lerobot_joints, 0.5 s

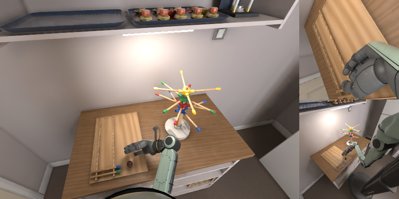R joints 30 2 104 61 -109 55, 477 41 99, -12 99 -5, 58 3 -82, 11, tips 19 41 148, 31 72 149, 8 72 149, -14 49 79. Torso joints 696. Base. Head -11 43. Camera 111 -16 821, 72 -14 -68, -19 -98 0
{"j1.pos": 29.6, "j2.pos": 1.7, "j3.pos": 104.1, "j4.pos": 60.6, "j5.pos": -108.6, "j6.pos": 54.5, "grip.pos": 10, "thumb_x.pos": 19.4, "thumb_y.pos": 41.4, "thumb_z.pos": 148.1, "index_x.pos": 30.6, "index_y.pos": 72.1, "index_z.pos": 149.5, "middle_x.pos": 8.1, "middle_y.pos": 71.5, "middle_z.pos": 149.3, "ring_x.pos": -13.6, "ring_y.pos": 48.7, "ring_z.pos": 78.8, "t1.pos": 695.6, "forward.pos": 0.0, "left.pos": 0.0, "turn_left.pos": 0.0, "pan.pos": -11.0, "tilt.pos": 43.1}

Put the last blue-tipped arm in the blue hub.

{"j1.pos": 12.0, "j2.pos": 1.5, "j3.pos": 118.5, "j4.pos": 37.2, "j5.pos": -110.4, "j6.pos": 44.6, "grip.pos": 12, "thumb_x.pos": 19.3, "thumb_y.pos": 39.7, "thumb_z.pos": 148.5, "index_x.pos": 30.7, "index_y.pos": 72.4, "index_z.pos": 149.6, "middle_x.pos": 8.1, "middle_y.pos": 72.1, "middle_z.pos": 149.6, "ring_x.pos": -13.6, "ring_y.pos": 48.8, "ring_z.pos": 79.4, "t1.pos": 695.6, "forward.pos": 0.1, "left.pos": 0.0, "turn_left.pos": 0.0, "pan.pos": -11.0, "tilt.pos": 43.1}
